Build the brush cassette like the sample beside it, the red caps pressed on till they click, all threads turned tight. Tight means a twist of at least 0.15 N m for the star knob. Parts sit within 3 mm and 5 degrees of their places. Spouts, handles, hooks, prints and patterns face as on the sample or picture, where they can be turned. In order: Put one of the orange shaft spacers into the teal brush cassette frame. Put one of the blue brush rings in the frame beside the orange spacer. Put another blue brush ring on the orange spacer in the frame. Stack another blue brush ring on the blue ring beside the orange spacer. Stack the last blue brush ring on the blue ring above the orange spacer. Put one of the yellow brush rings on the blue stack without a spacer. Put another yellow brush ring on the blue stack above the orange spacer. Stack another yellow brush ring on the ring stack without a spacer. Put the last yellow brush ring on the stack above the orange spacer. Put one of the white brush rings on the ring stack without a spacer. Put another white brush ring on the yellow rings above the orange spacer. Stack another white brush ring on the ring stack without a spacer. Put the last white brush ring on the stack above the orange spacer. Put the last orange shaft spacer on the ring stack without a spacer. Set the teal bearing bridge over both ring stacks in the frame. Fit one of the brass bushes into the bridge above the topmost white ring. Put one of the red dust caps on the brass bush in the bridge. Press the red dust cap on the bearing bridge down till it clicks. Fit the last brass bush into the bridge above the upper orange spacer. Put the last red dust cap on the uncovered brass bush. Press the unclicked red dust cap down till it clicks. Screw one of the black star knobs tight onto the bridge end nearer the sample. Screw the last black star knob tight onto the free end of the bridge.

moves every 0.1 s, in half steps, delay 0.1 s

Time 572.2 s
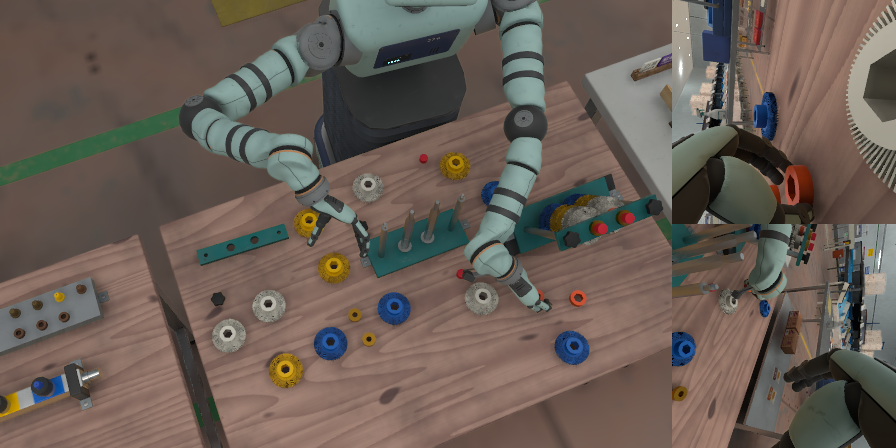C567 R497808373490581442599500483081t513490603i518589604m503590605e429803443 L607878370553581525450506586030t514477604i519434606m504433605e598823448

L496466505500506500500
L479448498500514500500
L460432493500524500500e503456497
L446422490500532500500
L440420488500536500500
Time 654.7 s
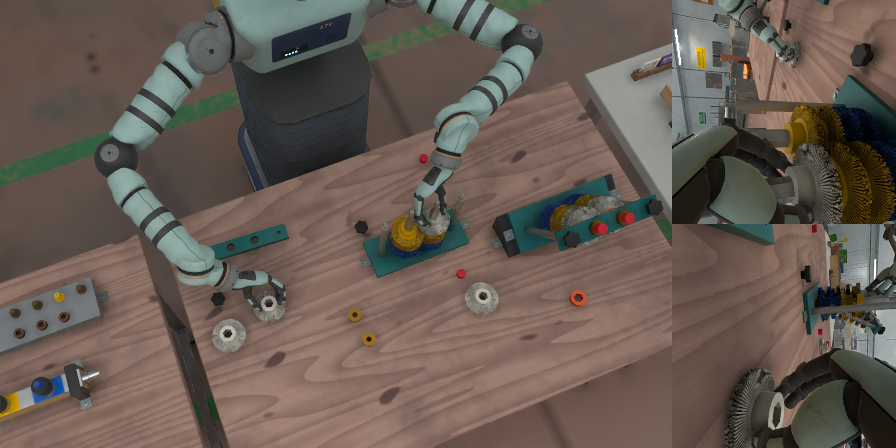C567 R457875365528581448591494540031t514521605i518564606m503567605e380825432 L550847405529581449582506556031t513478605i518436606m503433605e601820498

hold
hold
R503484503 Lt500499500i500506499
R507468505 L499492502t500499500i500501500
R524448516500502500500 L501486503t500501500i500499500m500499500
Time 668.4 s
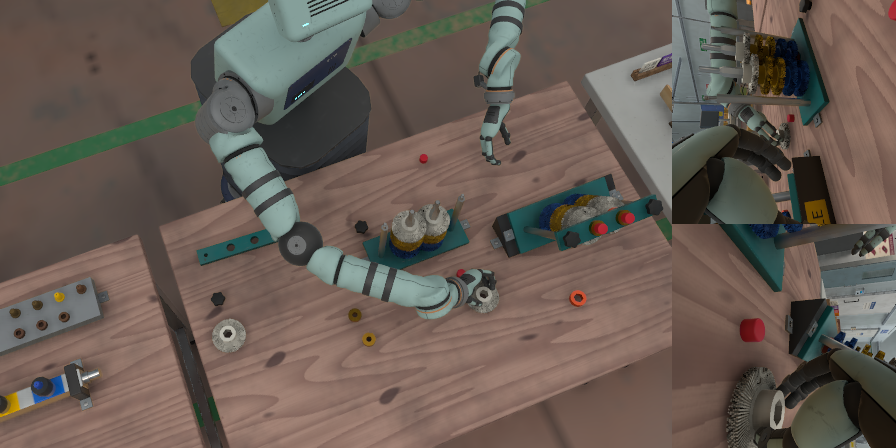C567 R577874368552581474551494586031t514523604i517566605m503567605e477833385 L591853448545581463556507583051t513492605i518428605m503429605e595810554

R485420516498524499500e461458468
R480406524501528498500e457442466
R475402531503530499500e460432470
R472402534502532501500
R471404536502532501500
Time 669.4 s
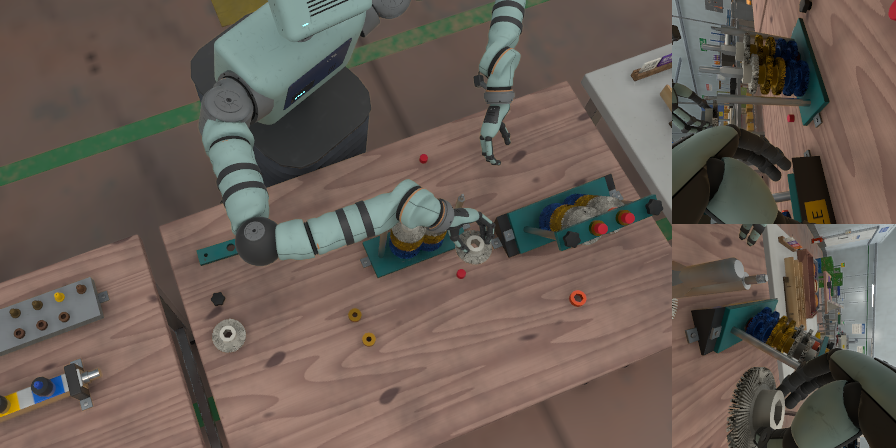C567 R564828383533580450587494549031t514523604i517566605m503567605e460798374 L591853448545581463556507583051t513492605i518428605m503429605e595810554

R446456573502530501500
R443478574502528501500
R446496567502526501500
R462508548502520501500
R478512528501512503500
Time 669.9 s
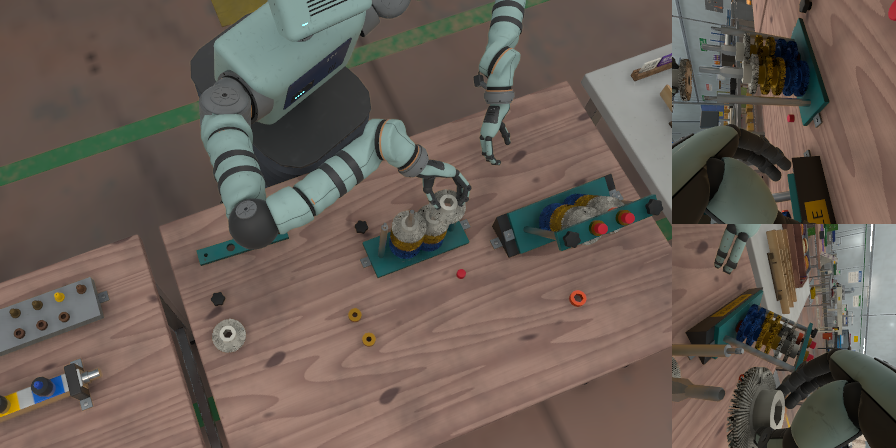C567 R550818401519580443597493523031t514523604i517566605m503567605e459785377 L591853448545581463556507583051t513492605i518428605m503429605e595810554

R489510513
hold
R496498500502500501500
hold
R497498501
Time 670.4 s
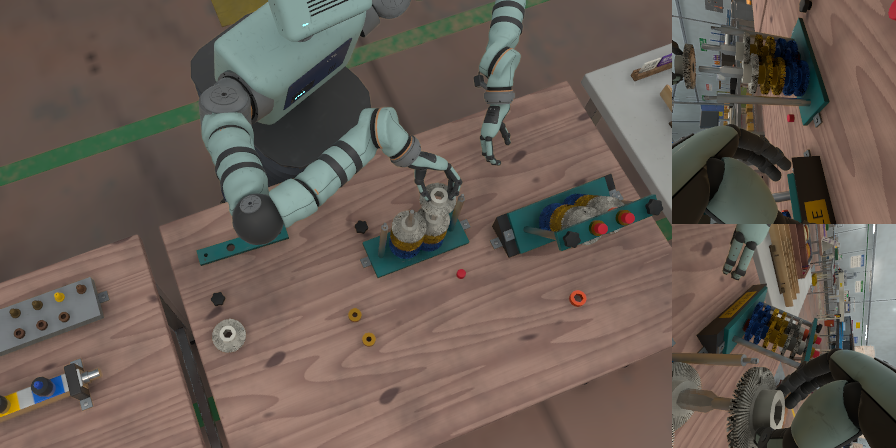C567 R547820404515581443598494518031t514523604i517566605m503567605e461783378 L591853448545581463556507583051t513492605i518428605m503429605e595810554

R497510501500498500500
R498526499500496500500
R498546499
R497558501
R497560501
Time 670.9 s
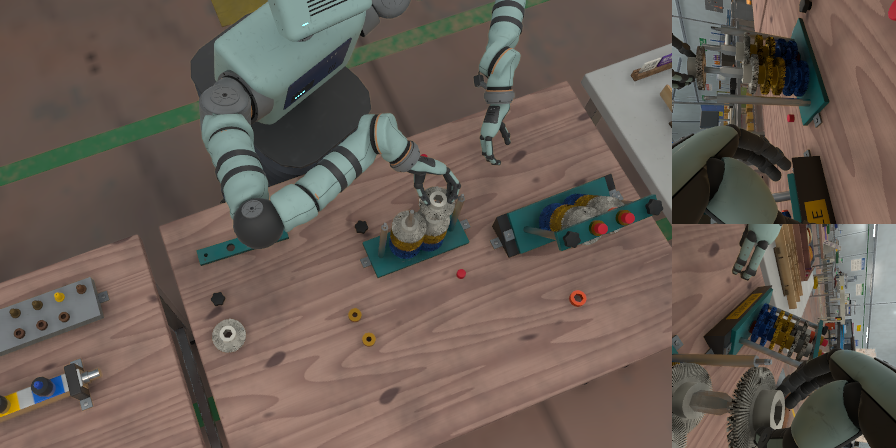C567 R547827404516581443598494519031t514523604i517566605m503567605e461788376 L591853448545581463556507583051t513492605i518428605m503429605e595810554

R497556501
R496542500
R496526500
R496512500
hold
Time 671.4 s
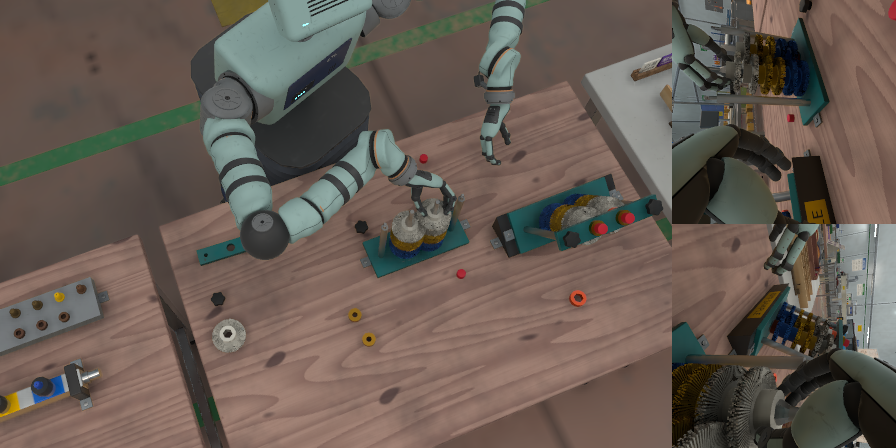C567 R547840405516581443598494520030t514523604i517566605m503567605e463796375 L591853448545581463556507583051t513492605i518428605m503429605e595810554

hold
R497494501t499500501i500492499 L505492508
R497492501t499500500i500497500 L517484517500498500500
R497488501t500501500i500501500m500501500 L531474531500496500500
R495484502t500500499i500502500m500502500 L546464548500494500500
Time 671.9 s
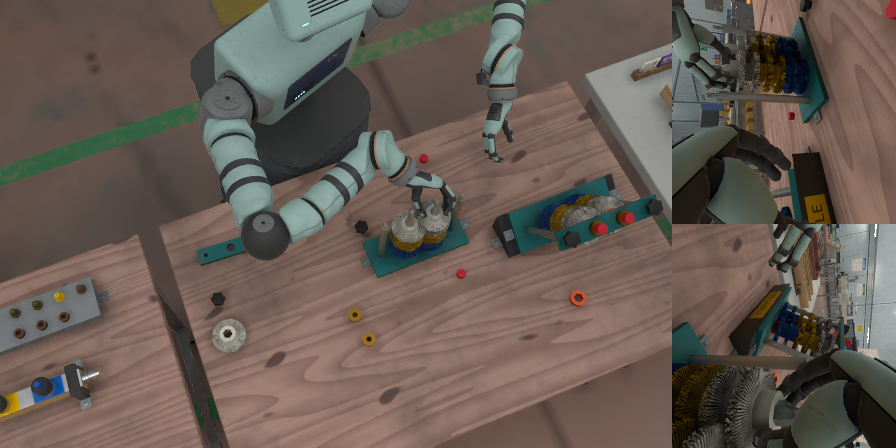C567 R548841405516581443598494520032t514522605i518566605m503567605e463797375 L593852450546581463555507583051t513492605i518428605m503429605e594807556

R493480512t500499499i500502500m500503500 L557458557500494500500
R490478526t500498500i500502500m500503500 L562456561500492500500
R484476545t500493500i500505500m500506500 L566456562500492500500
R480472557500498500500t500488501i500505500 L566454562501492498500
R477458532500494500500i500502500m500502500 L560456560501494498500
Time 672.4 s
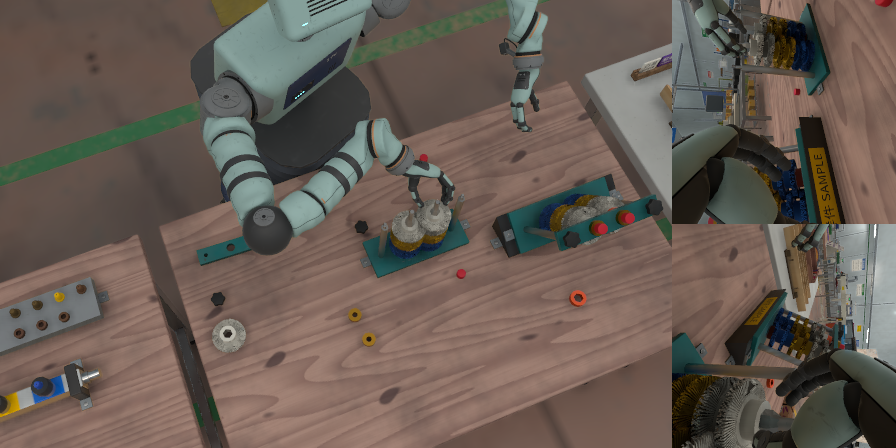C567 R546836410516581443598494520039t514519604i518570606m503571605e465792377 L609842465548581466550507587051t513492605i518428605m503429605e584790568

R474444496500490500500t499493500i500499500m500498500 L552462553500494500500
R472434461502488501500t499496500 L535470537
R480432436500486500500 L519480522500498500500
R497452419500486500500 L509490510
R513480411500488500500
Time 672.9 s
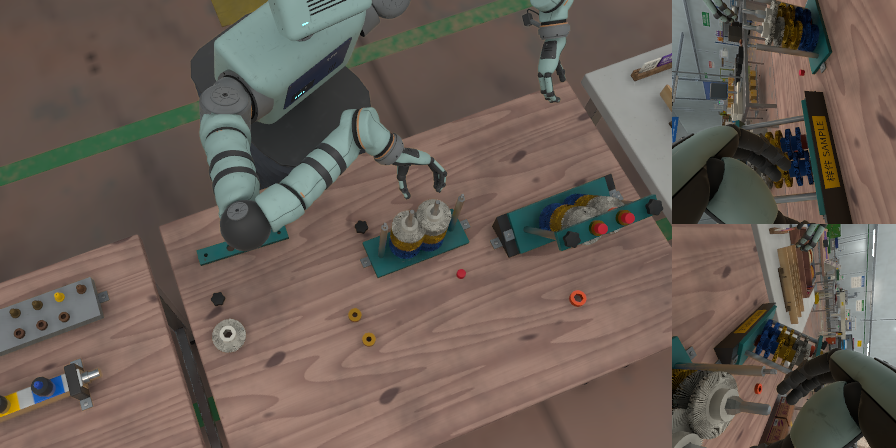C567 R540821407522581445596494529051t513508605i518572606m503571605e453786375 L622833477549581468546507589051t513492605i518428605m503429605e577781572

R514516409501490498500 L497498501
R507544415501492498500
R500554423498494499500e471538491
R496552434498496499500
R495538453
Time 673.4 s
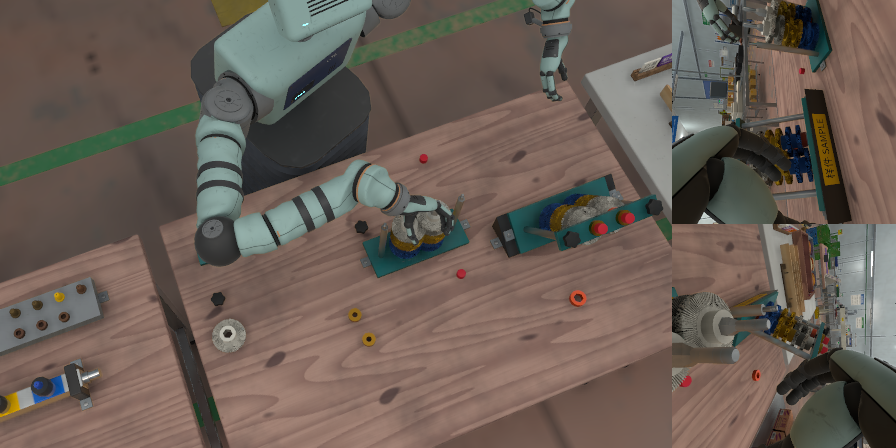C567 R543827383527581448592494538051t513508605i518571606m503571605e442795371 L623833477549581469545507589051t513492605i518428605m503429605e577781572

R496522471
R499508487
hold
hold
R497496503500498500500
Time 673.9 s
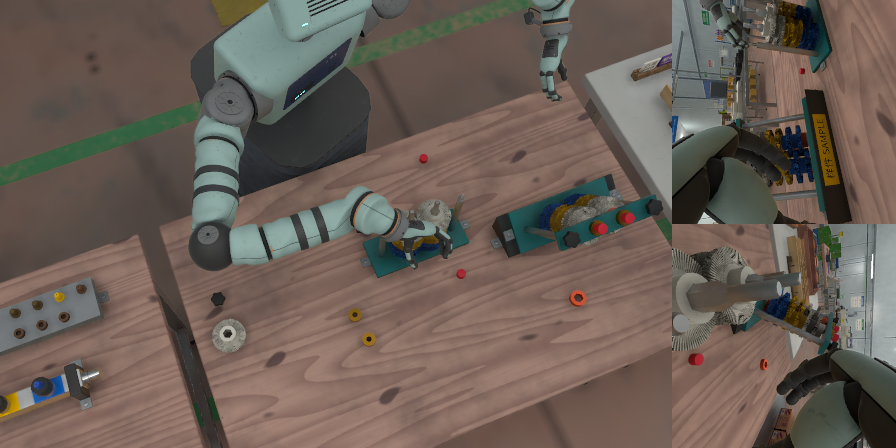C567 R543833376527581448592494538051t513508605i518571606m503571605e439799371 L623833477549581469545507589051t513492605i518428605m503429605e577781572

hold
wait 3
R497498501
R499500502
hold
hold
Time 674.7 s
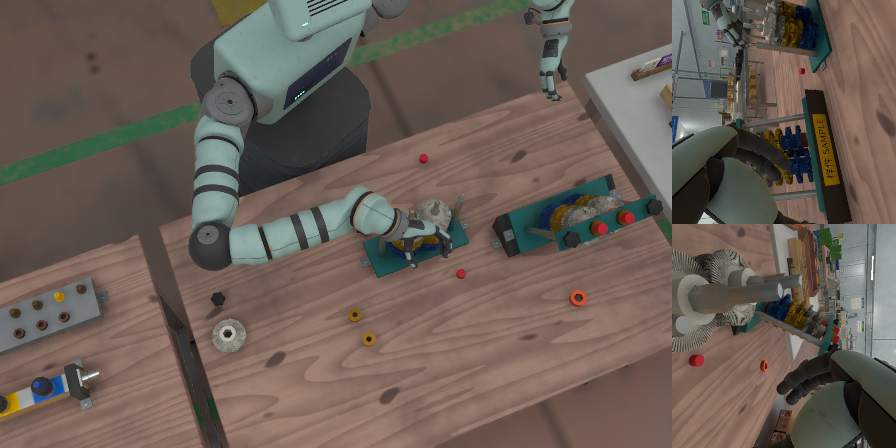C567 R543834376527581448592494539051t513508605i518571606m503571605e439799371 L623833477549581469545507589051t513492605i518428605m503429605e577781572

hold
B500500497
B500501489
R496496499 B500502478
B500503467
B500504456
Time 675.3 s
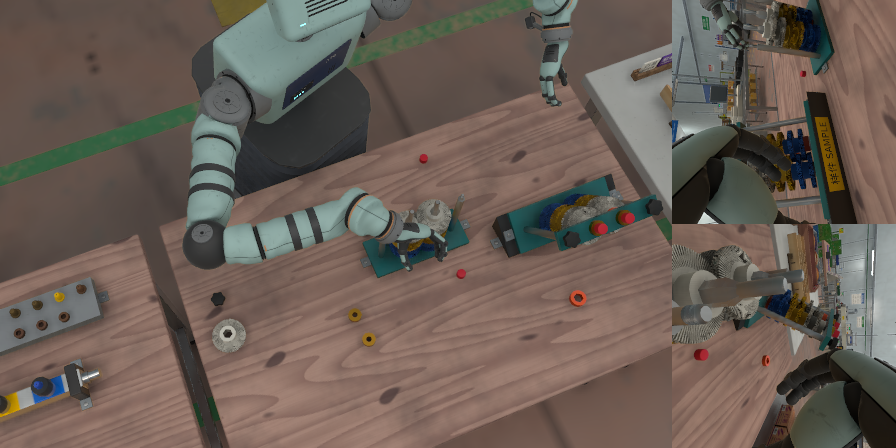C567 R539834373526581447593494536051t513508605i518571606m503571605e435799372 L622833472548581467549507587051t513492605i518428605m503429605e580781568

B500505446
B501506439
B501506433
B501506428
B500507424
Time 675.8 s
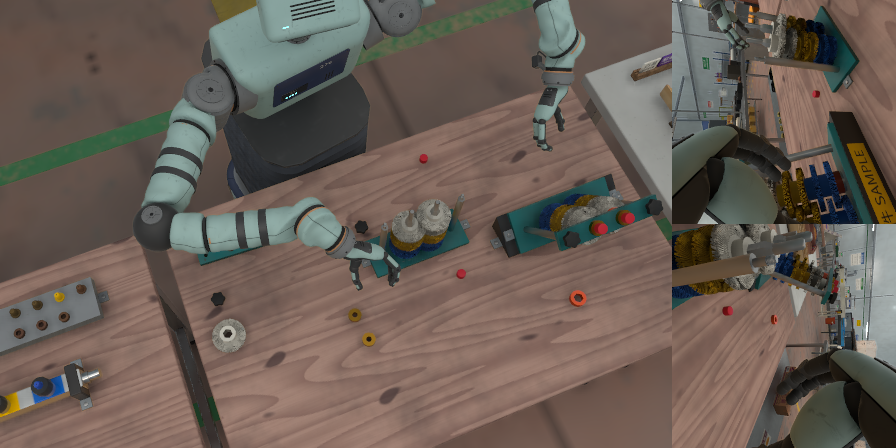C567 R512833362514581443599494515051t513508605i518571606m503571605e410799383 L614833441540581457566507575051t513492605i518428605m503429605e593781544

B500507423
R499496504 B501507424
B501506427
B501506432
B500506437
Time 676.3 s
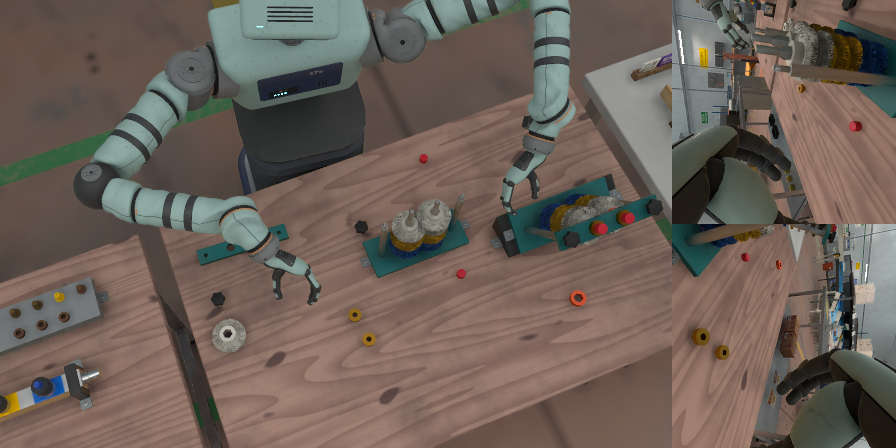C567 R472833356497581442599494486051t513508605i518571606m503571605e380799405 L592833403526581448585507553051t513492605i518428605m503429605e601781507

B500505445
B500504454
B500503465
B500502476
B500501487
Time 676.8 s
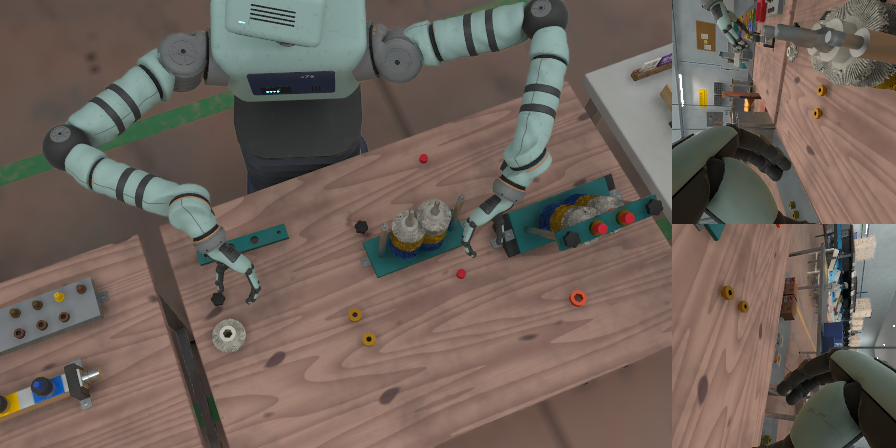C567 R444833359486581443594494467051t513508605i518571606m503571605e364799425 L571833381516581444593507535051t513492605i518428605m503429605e601781482

hold
hold
hold
hold
hold
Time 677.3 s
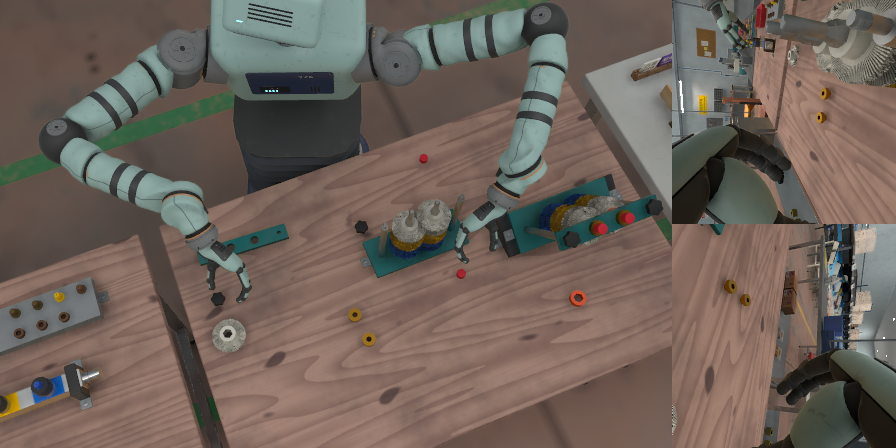C567 R441833360484581444594494465051t513508605i518571606m503571605e362799428 L568833379514581443594507533051t513492605i518428605m503429605e601781479

R496510499500504500500
R494524493500508500500
R489546483500516500500
R487568473500522500500
R484582468498526499500
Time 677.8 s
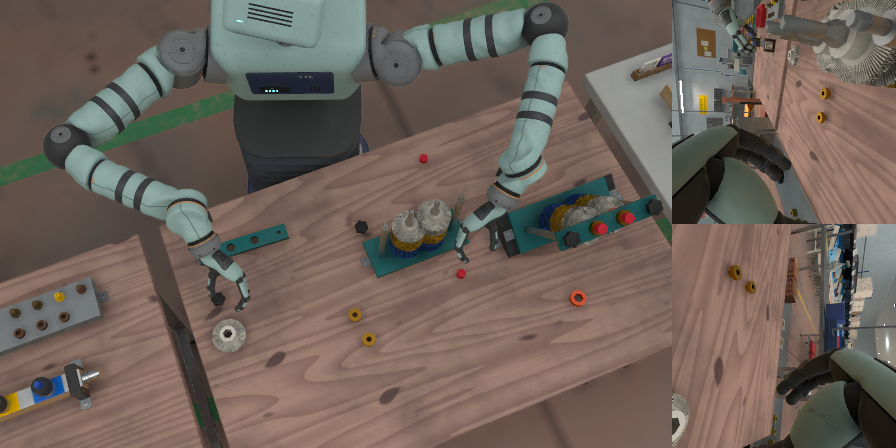C567 R440842357479581446590494457051t513508605i518571606m503571605e363802426 L568833379514581443594507533051t513492605i518428605m503429605e601781479

R483588467497528501500
R483586472499526502500
R487576478500524500500
R494556489498518499500
R498534499498512499500
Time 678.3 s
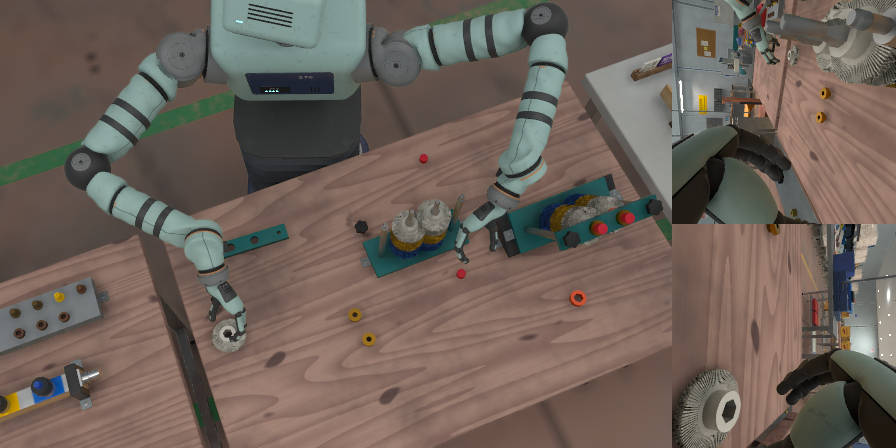C567 R436865349467581452577494437051t513508605i518571606m503571605e369817422 L568833379514581443594507533051t513492605i518428605m503429605e601781479

R499516502
hold
hold
hold
R499510502
R497524501
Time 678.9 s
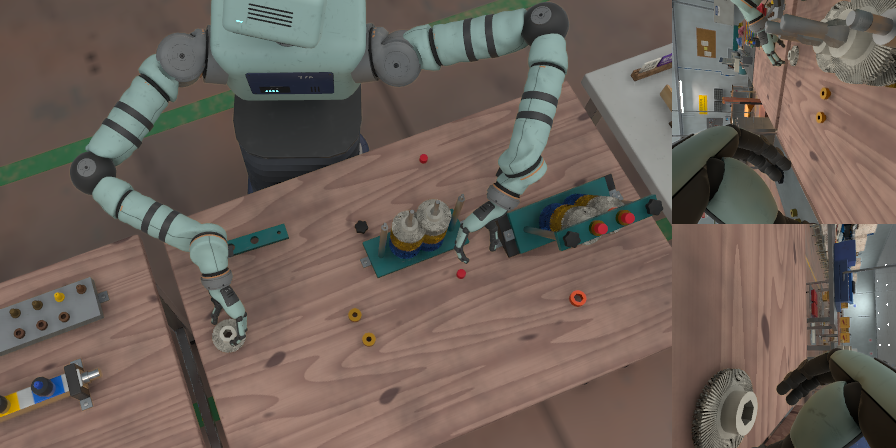C567 R436868349465581453575494434051t513508605i518571606m503571605e370821422 L568833379514581443594507533051t513492605i518428605m503429605e601781479

R497528503499500502500
R499524504
R499514502
hold
hold
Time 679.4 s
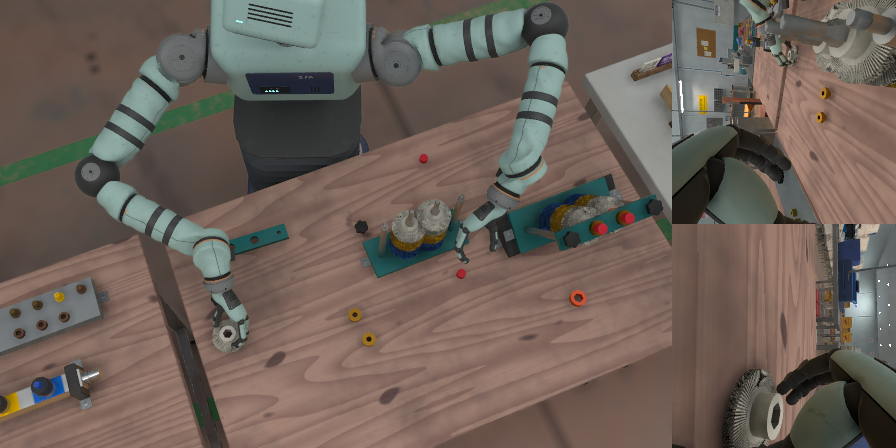C567 R435875349465581453575494434051t513508605i518571606m503571605e371826422 L568833379514581443594507533051t513492605i518428605m503429605e601781479

hold
Rt501512500i500490500m500495500
Rt502515500
hold
hold
Rt501508499i500495499
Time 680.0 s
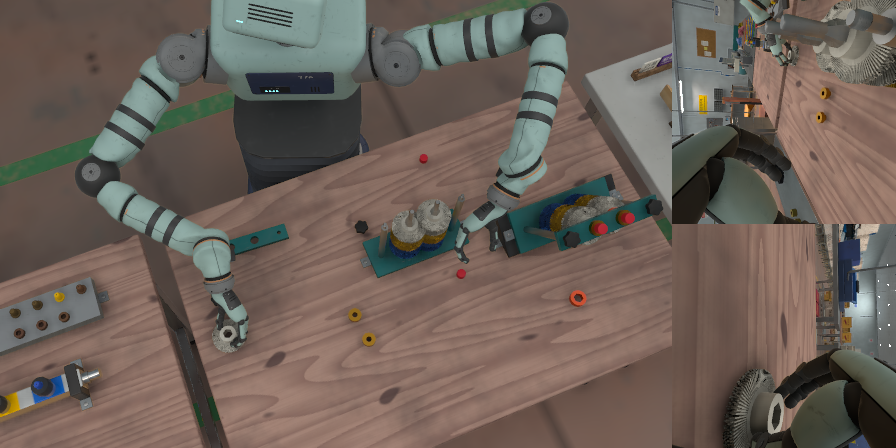C567 R435875349465581453575494434034t514519605i518564606m503567605e371826422 L568833379514581443594507533051t513492605i518428605m503429605e601781479

Rt501511498i500493499
Rt501513497i500490498
Rt501515496i500488498
Ri499486497
Rt501515496i499483496
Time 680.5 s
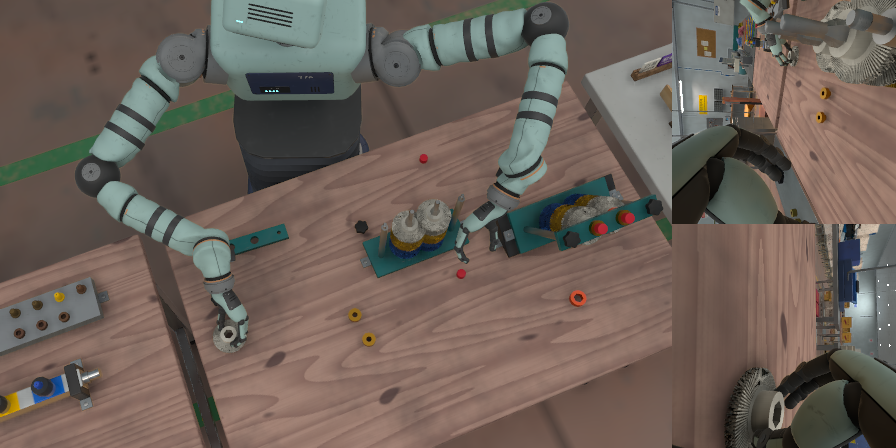C567 R435875349465581453575494434031t514521605i518564606m503566605e371826422 L568833379514581443594507533051t513492605i518428605m503429605e601781479

hold
hold
R499486504 L504498501500496500500
R506470507500496500500 L508500497500490500500
R527456515500488500500e504470491 L516504493500480500500
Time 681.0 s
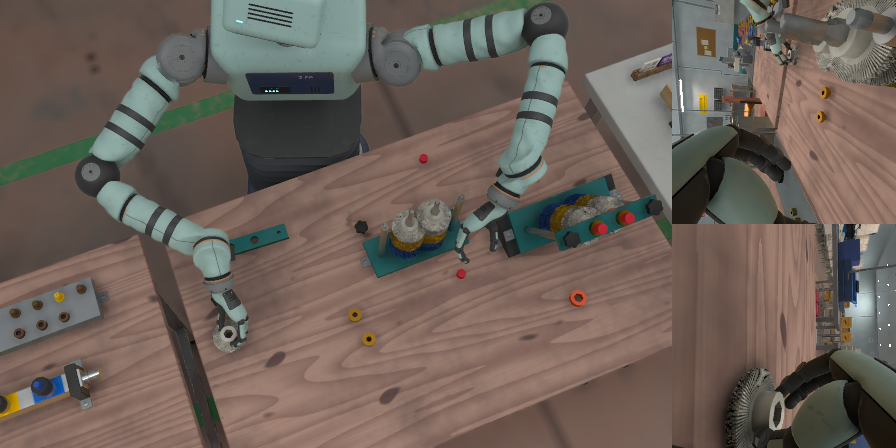C567 R435874349465581453575494434031t513521605i518563606m503566605e371825422 L569833379515581443594507534051t513492605i518428605m503429605e601781479

R549448523500480500500 L523508490500472500500
R566440530500474500500 L527510485500468500500
R574438535500472500500 L530510484499466497500
R576438536501472498500 L531512482499466497500
R576438536501472498500 L531510482500464500500
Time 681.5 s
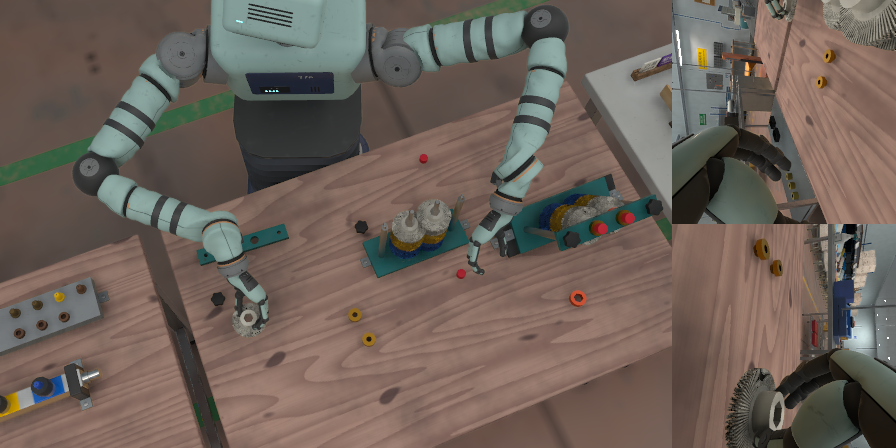C567 R450860355474580446586494450031t513521605i518563606m503566605e374817419 L576837375529581450582506557051t513492605i518428605m503429605e600781477

R576438536500472500500 L533510483500464500500
R576440536500474500500 L533508481498464499500
R577440539501474498500 L531508480498464499500
R577440541501474498500 L531510480498464499500
R575442540500476500500 L531510480498462499500
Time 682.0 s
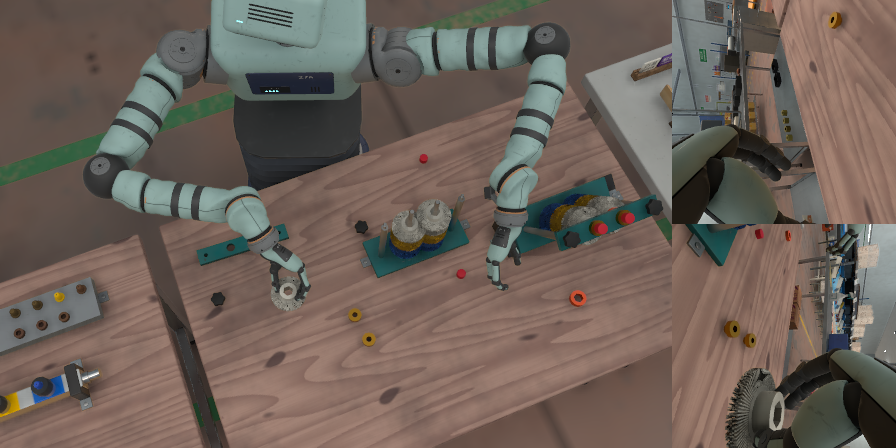C567 R472844364489581442596494474031t513521605i518563606m503566605e383808413 L585841369544581462558506581051t513492605i518428605m503429605e603790472

R575442540500478500500 L530508479498462499500
R577442541501478498500e554462487 L531510480500464500500
R577444541501476498500 L531512480500464500500
R576446542500478500500 L531514480501464498500
R577450545500480500500 L531514480501466498500
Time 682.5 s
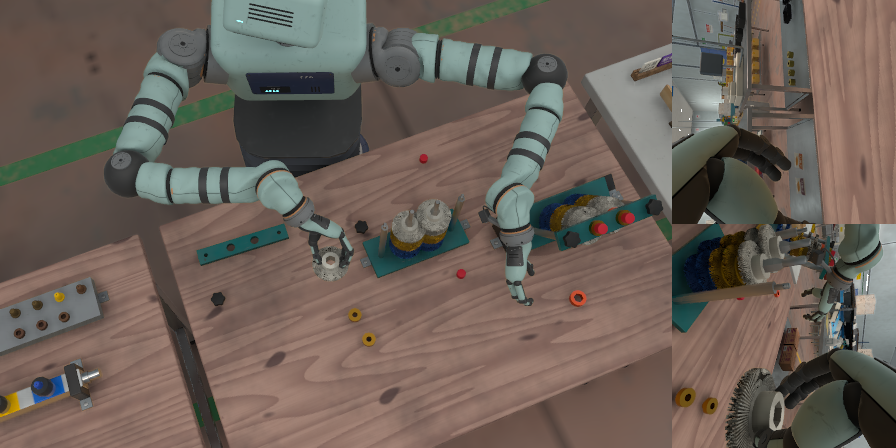C567 R495829375502581441600494496031t513521605i518563606m503566605e398798409 L595845363554581479527506596051t513492605i518428605m503429605e604804464

R581454546501480498500 L531516480498466499500
R582460549499480497500 L531518482498464499500
R582470553498480499500 L530520484501464498500
R581482555500482500500 L529522486501464498500
R575498555501484498500 L531524493501464498500
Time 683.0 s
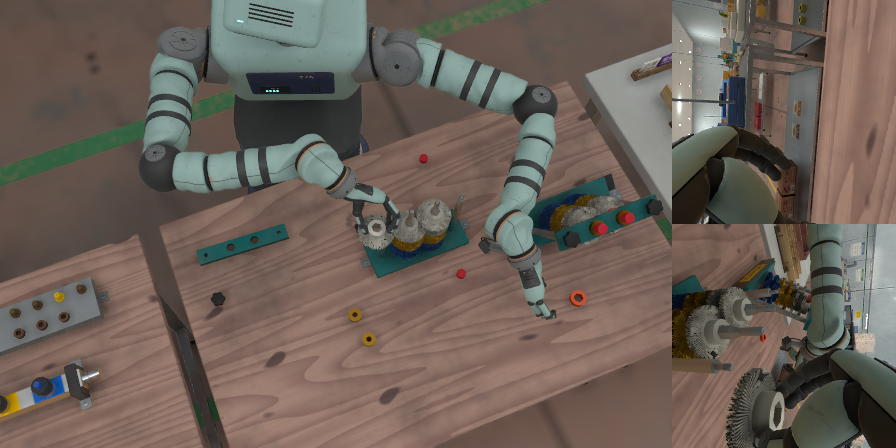C567 R518818388513581443599495515031t513521605i518563606m503566605e417791409 L605851358558581499493506600051t513492605i518428605m503429605e601815453

R567510550499486497500 L531526497500466500500
R546512537499490497500 L531526503500466500500
R525508523500494500500 L531524510501464498500
R510504513500496500500 L531522514501464498500
L532520517500466500500
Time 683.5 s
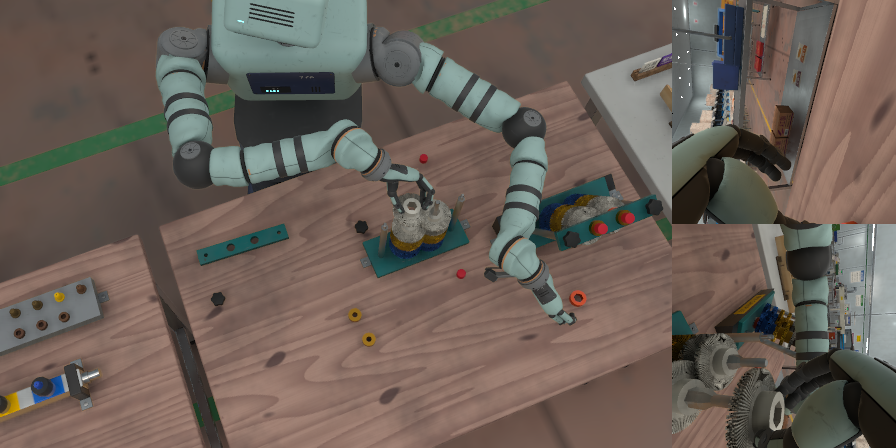C567 R534820399519581445597494526031t513521605i518563606m503566605e431792410 L615859358555581519460506591051t513492605i518428605m503429605e595823444

L534520518500466500500
L535520520499464497500
L534520522499464497500
L534520522500466500500
L531518521500468500500
